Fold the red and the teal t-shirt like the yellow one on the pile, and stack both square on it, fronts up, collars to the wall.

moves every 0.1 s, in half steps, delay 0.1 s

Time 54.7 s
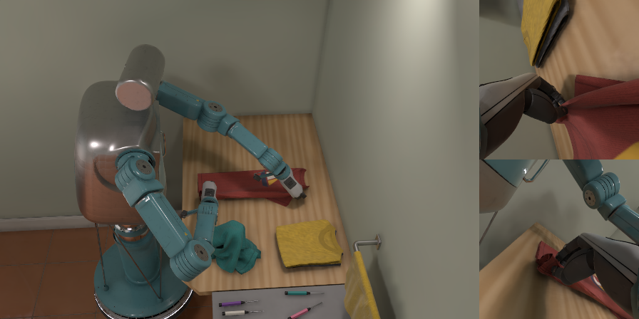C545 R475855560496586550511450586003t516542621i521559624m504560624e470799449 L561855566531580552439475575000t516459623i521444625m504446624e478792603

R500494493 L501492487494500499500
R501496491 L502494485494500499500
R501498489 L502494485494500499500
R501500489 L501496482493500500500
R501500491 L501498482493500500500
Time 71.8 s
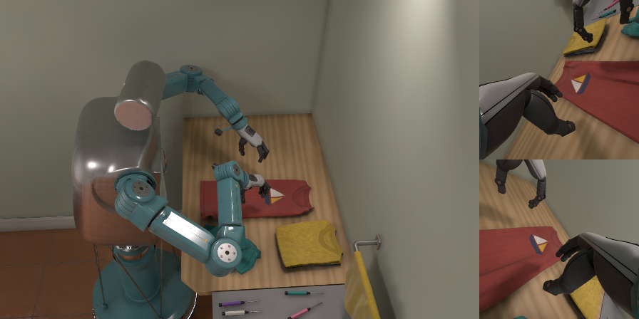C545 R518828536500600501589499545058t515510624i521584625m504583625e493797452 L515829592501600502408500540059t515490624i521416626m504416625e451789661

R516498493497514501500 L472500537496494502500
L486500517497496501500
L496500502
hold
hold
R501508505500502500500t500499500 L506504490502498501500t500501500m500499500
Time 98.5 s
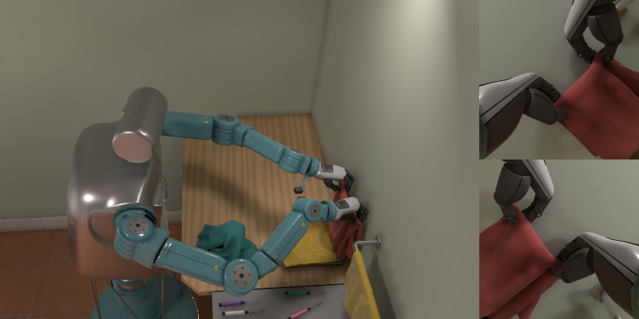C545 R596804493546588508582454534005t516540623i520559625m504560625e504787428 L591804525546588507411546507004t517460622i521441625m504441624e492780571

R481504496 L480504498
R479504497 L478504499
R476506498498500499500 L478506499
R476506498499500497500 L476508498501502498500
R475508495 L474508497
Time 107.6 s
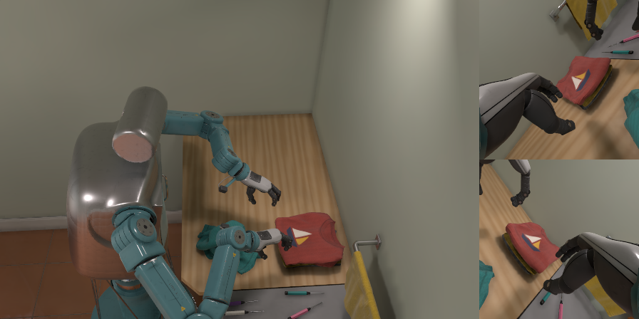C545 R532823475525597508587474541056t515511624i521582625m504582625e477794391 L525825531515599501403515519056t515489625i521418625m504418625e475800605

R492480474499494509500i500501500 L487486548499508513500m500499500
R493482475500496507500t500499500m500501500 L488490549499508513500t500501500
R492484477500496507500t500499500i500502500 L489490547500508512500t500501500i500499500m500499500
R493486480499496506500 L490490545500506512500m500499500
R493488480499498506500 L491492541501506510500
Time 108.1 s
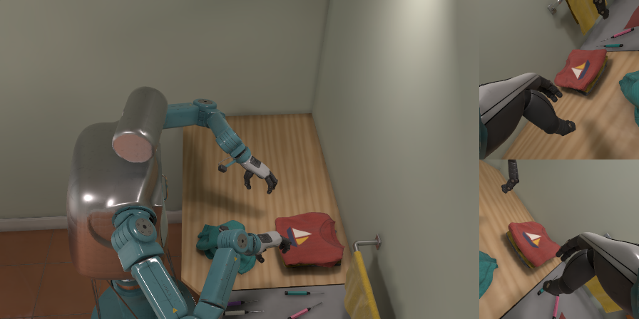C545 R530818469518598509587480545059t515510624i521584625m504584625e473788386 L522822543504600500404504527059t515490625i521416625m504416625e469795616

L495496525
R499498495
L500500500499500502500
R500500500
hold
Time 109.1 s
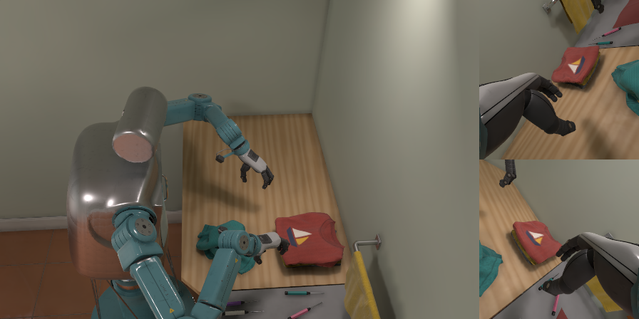C545 R528818468514599508586484549059t515510624i521584625m504584625e473787386 L517821547500600500407500536058t515490625i521416625m504416625e465794620

R489508515497494505500e512500507 L471508490500522500500t500495500i500503500m500502500
R489510515497494505500t500501500m500499500 L471510490500522500500t500498500i500502500
R489512515495492504500 L469512489500524500500t500495500i500504500m500502500
R487514515495492504500i500499500 L469512487500526500500t500500499i500501500m500502500
R487514515496492507500 L468514484500528500500t500501500
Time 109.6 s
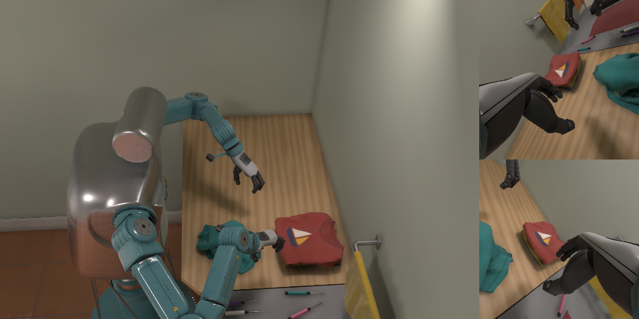C545 R525821472509599505583490555058t515510624i521584625m504583625e476788388 L509824544500600500417500555052t515486624i521420625m504418625e461795622

R486516517496492507500t500501500 L468516484500528500500t500501500i500501500m500501500
R487518515496492507500 L466516483500528500500i499500500m500501500e492498507
R487518515497490505500i500499500 L467518481500530500500i499500500
R487518515497490505500t500501500m500499500 L469518482500530500500t500495500i500503500m500502500
R486520517496490507500m500499500 L470520480500528500500t500498500i500502500m500502500
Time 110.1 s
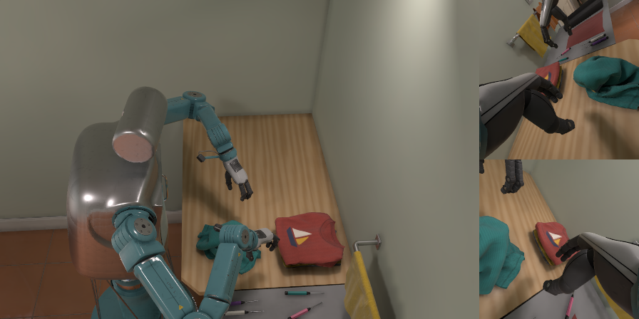C545 R521825476503600502579496561057t515511624i521582625m504583625e478790391 L501828539501600500434501575051t515486624i521420625m504420625e459796624

R487522515494492506500t500501500 L470522480500528500500t500496500i500503500
R488522514496492502500 L471522479500528500500t500490498i500507499m500504499
R488522514499492502500t500501500i500499500m500499500 L472522477499528502500t500498500i500502500m500501500
R486522513500492500500 L474524476499528502500t500493499i500505499m500504499
R487524511500492500500t500505500i500497500m500498500 L479526476500526500500t500504501i500498501m500501501
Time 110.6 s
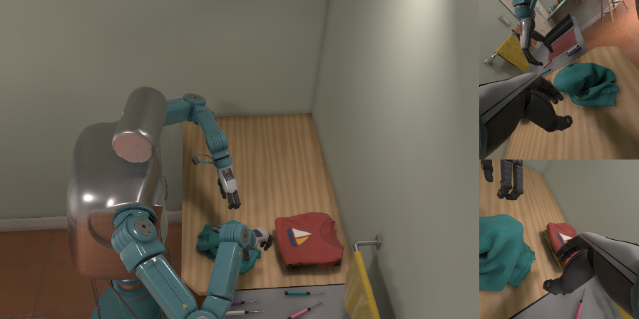C545 R518831480500600500574500567055t515512624i521582625m504582625e480794394 L494834534500600500455500589040t515479624i521426625m504423625e459799622

R488522509500492500500t500501500i500499500m500499500 L479526476500524500500t500502500i500499500m500502500
R491522508502494501500 L481524477500522500500
R491522508500494500500t500499500 L482524478500520500500i501500500m500501500
R491520508500494500500 L484522479500518500500i500501500
R492518507 L487518483500516500500t500499500
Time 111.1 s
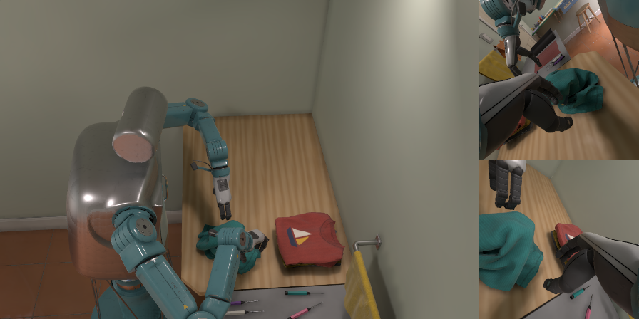C545 R515837482500600500570500572052t515513624i521580625m504581625e479796394 L489841528501600500473500596041t515481624i521425625m504425625e461802619

R496512502500498500500 L492510491
L498504496
hold
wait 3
R499508502 L497506498
R498516503500498500500 L494512494
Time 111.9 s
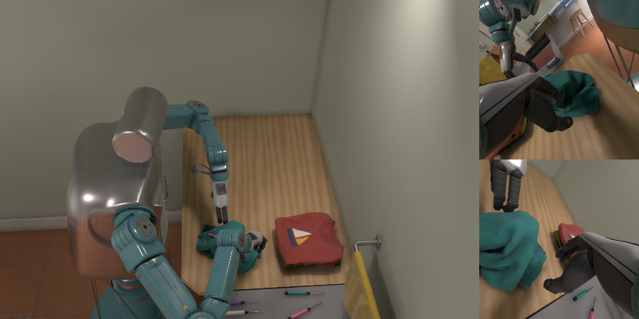C545 R514838482500600500569500572052t515513624i521580625m504581625e479797394 L488842527501600500477500597040t515480624i521426625m504425625e461804618

R498524503 L492516493502502501500t500496500i500502500m500502500
R498528503502498501500 L492520493t500499500i500501500m500501500
R498530503503498499500 L492522493t500496500i500503500m500502500
R498532503 L493522492t500501500i500499500m499500500
R498534503501498498500 L495524493m499500500
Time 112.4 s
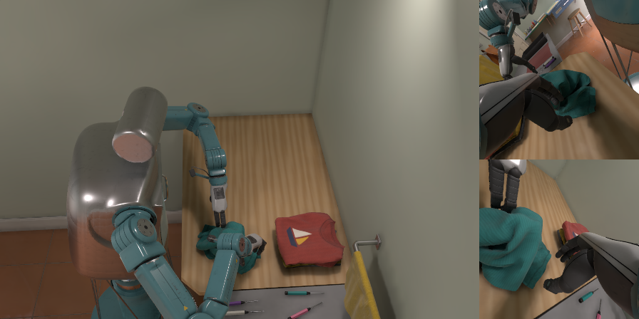C545 R514845483500600501568499574052t515513624i521580625m504581625e477801395 L486847525500600501478499597035t515478624i521428625m504427625e461806616

R500532504 L496526495m500499500
R498530503500498500500 L498524496
R498528503 L499522497
R498526503 L499520497
R498520503 L498518499
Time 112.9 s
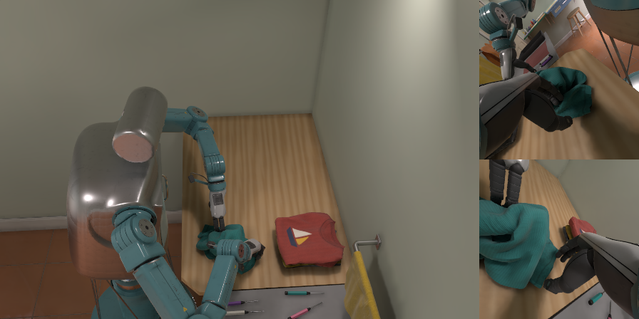C545 R513853484501600501567499574052t515513624i521580625m504581625e475804396 L485853524500600500478500597038t515479624i521426625m504426625e459809615

R500512500
L500504500
hold
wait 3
R500502500
R500504500 L500504500
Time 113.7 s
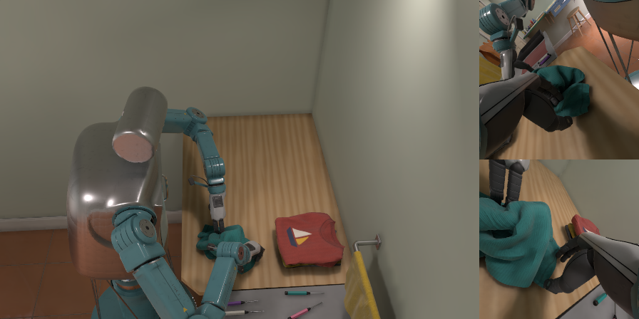C545 R513855484501600501567498574052t515513624i521580625m504581625e475805396 L485855523500600500478500597038t515479624i521426625m504426625e459810615

R500506500 L500506500
R499508502 L500506500
R499508502 L500506500
R500506500 Lm500501500
R500506500 L500504500
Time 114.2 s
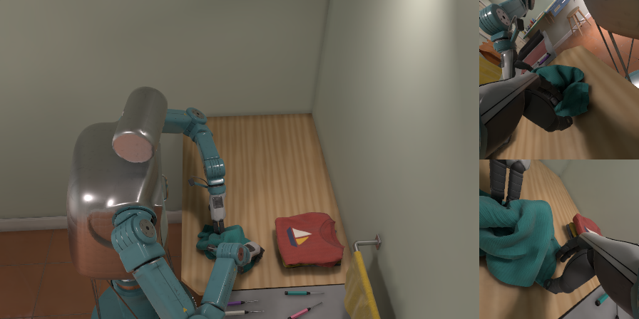C545 R513857485501600501567498574052t515513624i521580625m504581625e475805396 L485856523500600500478500597038t515479624i521426625m504426625e458811615

R500506500
R500506500 L500504500i501500500
R500506500
R500508500 L500504500
R500508500 L500504500
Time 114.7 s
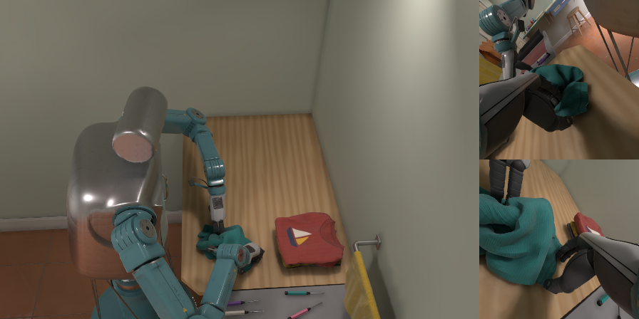C545 R513858485501600501567498574052t515513624i521580625m504581625e474806396 L485857523500600500478500597037t515479624i522426625m504427625e458811615

L500504500m500499500
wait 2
Li499501500
hold
Li499501501
Li500500501
Rt500501500i500499500
Rt500509499i500494499m500497499 L500504500t500494500i500504499m500502500
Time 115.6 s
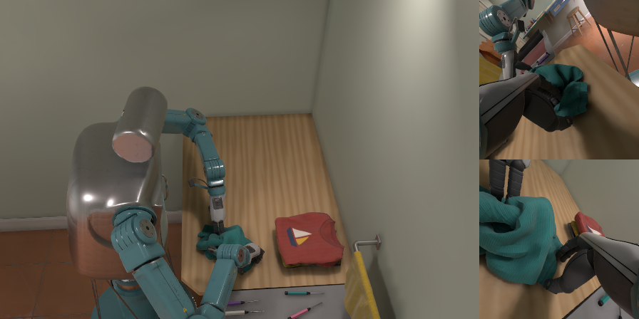C545 R513859485501600501567499574052t515513624i521580625m504581625e475806397 L485857523500600500478500597037t515479624i521427626m504426625e458811615

R500506500t501517498i499489499m500494499 Lt500501500i500503499m500499500
Rt501522496i499487498m500492498 L501504498t500500501i500500499m500501500
Rt501516497m500493499 L501504498t500502500m500501500
Rt500506500i500495500m500495500 L500504500i500498500
Rt500498502i500499501 L500504500m500501501
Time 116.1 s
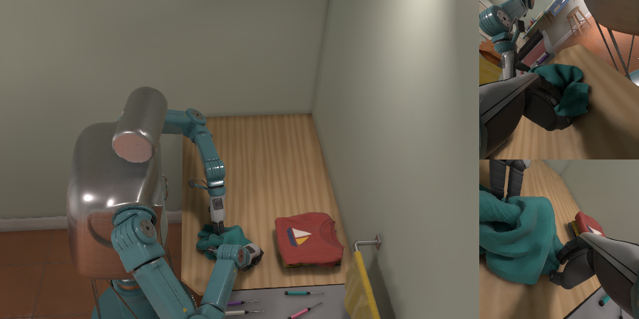C545 R513859485501600501567499574021t516534621i520567623m504572624e474807397 L485858523500600500478500597035t515478624i521429625m504428625e458811615

R501504498t500495502i501501501m500498501
Rm500498501 L500506500i500499501
R499506497t499495502
Ri500501501 Lm500501500
R498508499t499492502i500503501m500501500 Lt501491499i500504499m500503499
Rt499488502i500506501m500505500 Lt501483497i500509498m500506499
R499508497t499486501i500508500m500507500 Lt501480495i500511497m500507498
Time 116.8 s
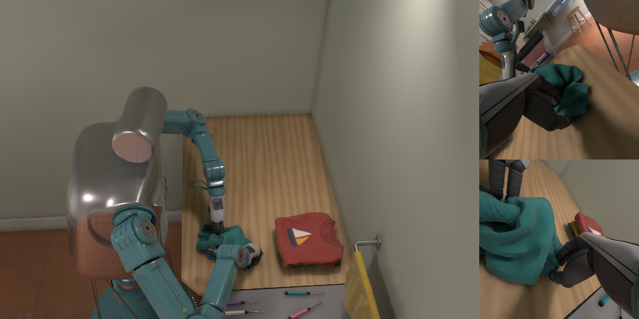C545 R513859485501600502567498574024t515531623i521569625m504571625e474806397 L485858523501600500478500597025t516472623i521432625m504431625e458811615

R499506497t500485501i500508500 Lt501487497m500506499
Rt500485501i500506500 Lt500498500i500503500
Rt500487501i500504500 L500504500t499505502i500499501m500501501
Rt500489501 Lt499507503i500497502
Rt500491501i500499500 L500506500t499506502m500501501
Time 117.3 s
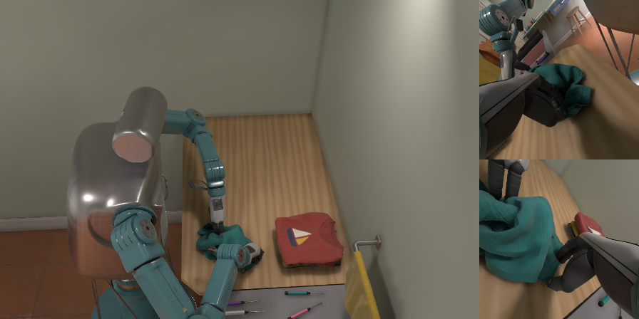C545 R513859485501600501567498574045t515517624i521578625m504576625e475806397 L485858523500600500478500597011t516464622i521439624m504436624e458812615

hold
Rt500501500i500497500m500498500 Lt500503501
R499506497t501506500 Lt500504501i500496501m500498501
Rt501515498i500493499m500496499 Lt500506501i500494501m500496501
Rt502523496i499489498m500494498 Lt500506501i500492502m500494501
Rt502522495i499488498m500493498 Lt500505500
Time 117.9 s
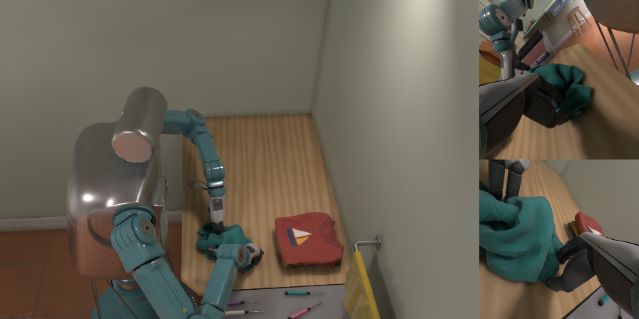C545 R513859485501600501567499574030t515526623i521570624m504572624e475806397 L485858523501600500478500597021t515472624i521437624m504436624e458812615

Rt501513497m500494499 L500504500t500503500i501492501m500494501
R500504500t500502500i500497500m500496500 Li501492501
Rt499495503i501501501m500498501 Li501492501m500495501
R501504498t499493503i501502501
R501506498t499493502i500503501 Lm500497502
Rt499494502i500502501m500499501 L501506498i500495501
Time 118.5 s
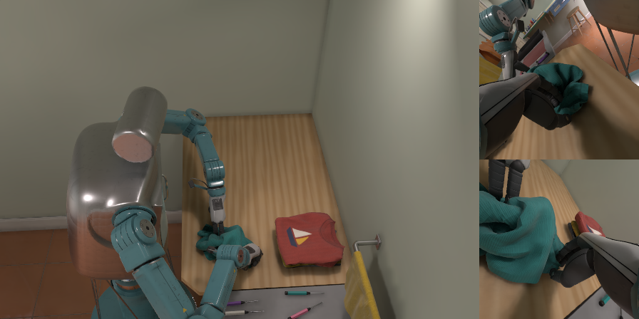C545 R513859485501600502567498574015t516535622i521564624m504566624e474806397 L485858523501600500478500597029t515475624i521431625m504430625e458811615

Rt499494502i500502501
Rt499494502i500502501 Lt500498500i500500501m500501501
Rt499492502i500503501m500502500 Lt500495499i500502500m500501500
Rt499490502i500505501m500505500 L501504498t500499500i500501500
Rt499488502i500506501m500506500 Lt500497500i500503500m500501500
Rt499488502i500506501 L502506501t501492498i500506498m500503499
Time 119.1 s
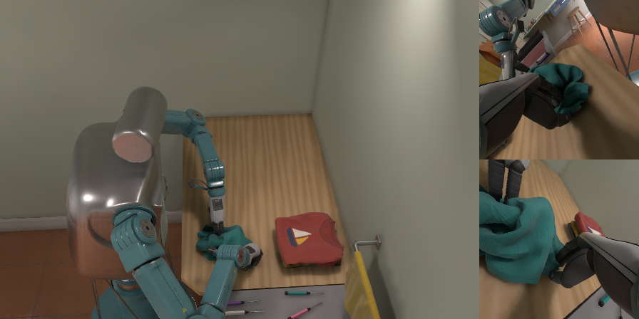C545 R514859485501600502567498574023t515531623i521568625m504570625e474806397 L485858523500600500478500597025t515472624i521432625m504432625e458812614

R498508499t500488502i500506501 Lt500501500i500501500m500500501
Rt500488502
R499508497t500488501 Li500497501m500499501
R498508496t500496501i501500500
Rt501506500i500495499m500499500 L500506500t501493498i500503499m500502499
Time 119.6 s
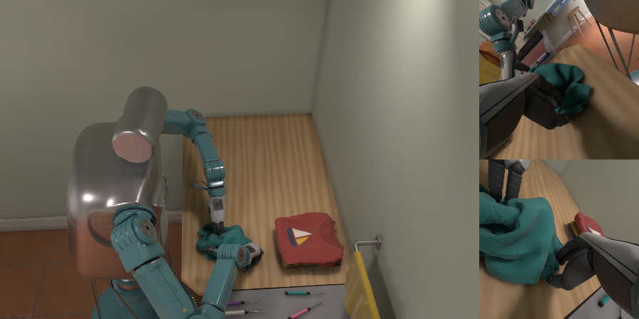C545 R514859485501600501567498574035t515523624i521573626m504572625e475806397 L485858523501600500478500597024t515473624i521435625m504433625e458812614

Rt501514498i500490498m500496499 Lt502484496i500508498m500505498
Rt502521495i499486497m500494499 Lt500501501i500498501m500500501
R500506500 Lt500502501i500498501m500499501
Rt501507498i500496499 Lt500497499i500502499m500502500
Rt500499501 L500506500t501485496i500508498m500505499
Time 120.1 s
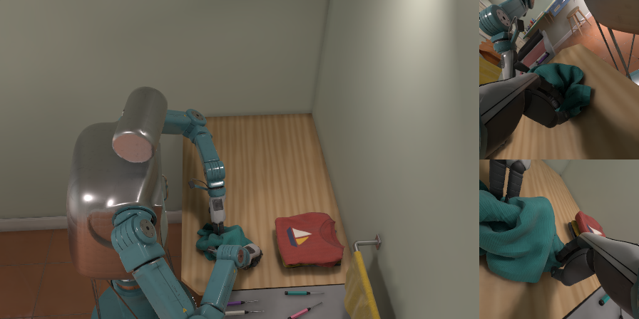C545 R513859485501600501567499574007t516541620i521560623m504566624e474807396 L485858523500600500478500597015t516468623i521438624m504436624e458812614

R500504500t499495502i500502501 Lt501485495i499509497
Rt499488503i500505502m500500501 Lt501489496i499508498m500504499
R500506500t499494502i500504502m500501501 L500506500t501493498m500504500
Rt500501500i500500501m500499500 Lt501495499i500504499m500502500
Rt500504500i500498500 Lt500497499
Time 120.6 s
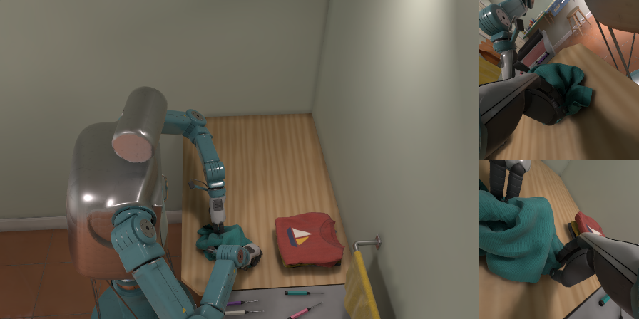C545 R513859485501600502567498574013t515536622i521562624m504566625e474806396 L485859522501600500478500597000t516457621i520443623m504442623e458812614

Rt501507498i500496499m500497499 Lt500496499i500504499m500502500
R501506498t501512496i500491497m500495499 Lt500497499m500501500
Rt501512496i500491497m500495499 L500506500t501493498i500506499m500503500
Rm500496499 Lt501490496i500508497m500504499
R500506500t501510496m500497499 Li500508497
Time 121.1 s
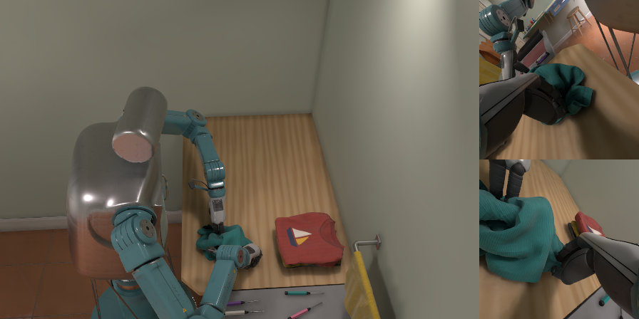C545 R513859485501600502567498574003t516542621i521559624m504561624e474807396 L485859522501600500478500597000t516458621i521444624m504443623e458812614

Rt501511496i499491497m500497499 L500506500t501489496i499509497
hold
Rm500497499 Lt501488496m500502500
Lt501488495m500503499
L501506498t501487495i500510496
Rm500497499
L500506500
hold
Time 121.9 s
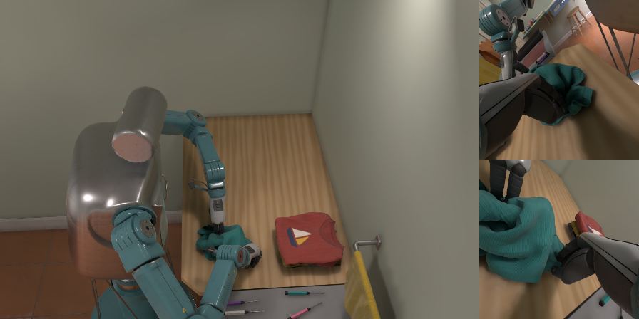C545 R513859485501600502567498574003t516542622i520559624m504560624e474807397 L485858522500600500478500597000t516457622i521444624m504446623e458812614

hold
R501506498t501512495
Ri500490497
hold
L500504500
hold
Rm500497499
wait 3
R501496498 L501492505
R501486498 L502478513
R502474501500502500500m500497499 L504466516
R499470502 L506462517499500502500m500502500
R500468504499502502500 L507460520i499511496
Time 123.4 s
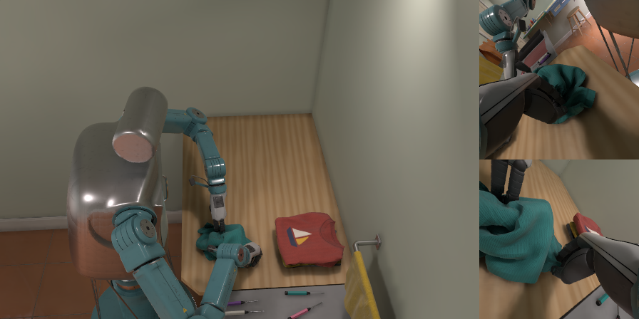C545 R513856485501600502567498574002t516542622i521559624m504559624e475805396 L486854525500600500478500597000t516457622i521443624m504446623e459808616

R502466504 L509460521
R501464505 L507458525t501487495m500503499
R500464504498502499500 L508458526i500512496
R499464506497502501500 L509460528
R500462507 L512462532
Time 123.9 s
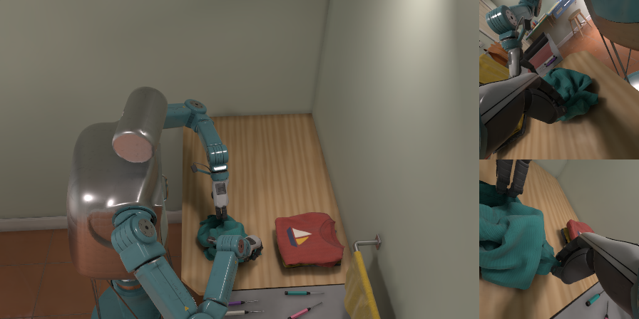C545 R513847486500600500569499573002t516542622i521559624m504559624e478803397 L488843531500600500477500597000t516457622i521444625m504447623e458802622

R500460507499502502500 L511462536500498500500t501486494i499512495m501503499
R500460507500504500500 L512464539
R501460510501506498500 L515466543500496500500
R502460513503508495500 L517466547
R502462517505510496500 L519468552500496500500i500513495
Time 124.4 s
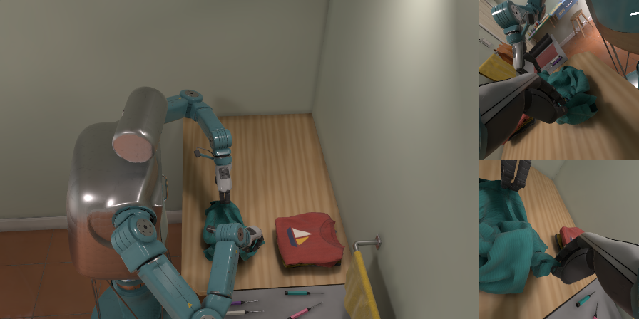C545 R514836488501600500571499570002t516542622i521559624m504559624e482801400 L491833541500600500476500597000t516457622i521444625m505448623e454794628

R502462520505512496500 L519470555500496500500
R505462524503512495500 L518470557t501485494
R506462526503510495500 L518470557502496501500
R506460529506510494500 L520470558
R506460529506510494500e528492535 L520468558500496500500
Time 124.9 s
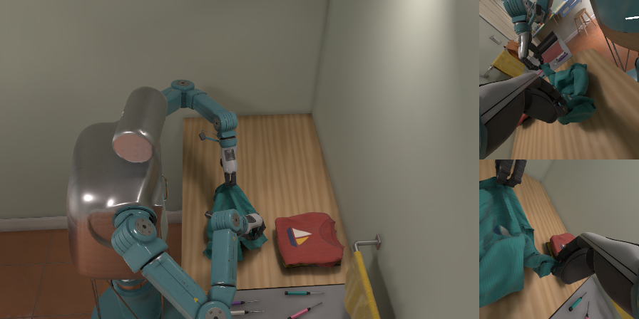C545 R515826494505600504577493563002t516542622i521559624m504559624e489801407 L496825555500600500472500596000t517457623i522444625m505448623e447787634

R506462529503512495500 L521468556
R507462527503512495500 L522468554500496500500
R507462525506510494500 L520468553
R506462522506510494500 L518466549500496500500
R507462520505510491500 L517466547494496499500
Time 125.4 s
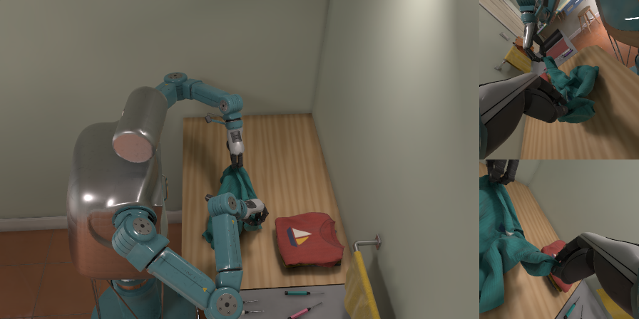C545 R517816501511599507583486555002t516542621i521560624m504559624e496799417 L501816570500600500470500595000t517457623i522444625m505448623e442782637

R508464518505510491500 L517464547489496496500
R508466518505508491500 L518466545487494495500
R508466518505508491500 L517466542489494496500
R510466515504508489500 L517466539489496496500
R508468514503508490500 L515466538489496496500
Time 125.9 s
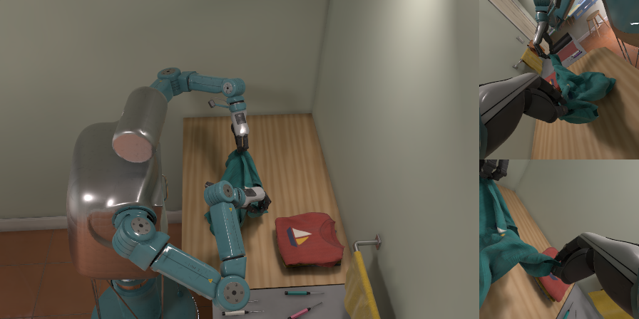C545 R519806506520597511585478547002t515542621i521560624m504559624e500796424 L506807581503599490466511593000t517457623i522444625m505448623e437779640

R508470514505508491500 L514470536489496496500
R508472514504508493500 L513470533489496496500e491488504
R509474512504506493500 L513472530490496497500
R507474511504506493500 L513472530490496497500
R507476511504506493500 L512474528492498498500
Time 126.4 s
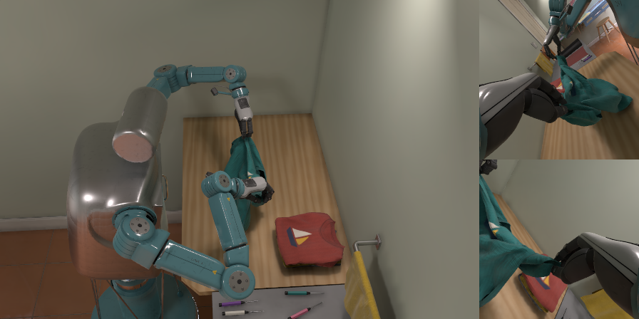C545 R522799509527595513586470540002t515543621i521560624m504559624e503793430 L510799589508598480463521591000t517457623i522444625m505448623e435777640

R508478509504506493500 L509478524493498496500
L506486513
R502496501
hold
L500500500
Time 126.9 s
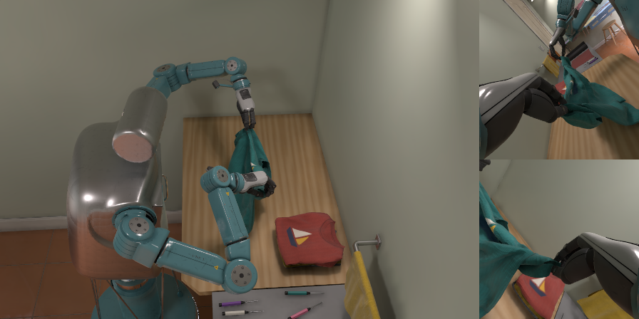C545 R523795511531594514587466537002t515543621i521560624m504559624e504792433 L511795593510597476462526589000t517457622i522444625m505448623e435777640

hold
hold
hold
hold
hold
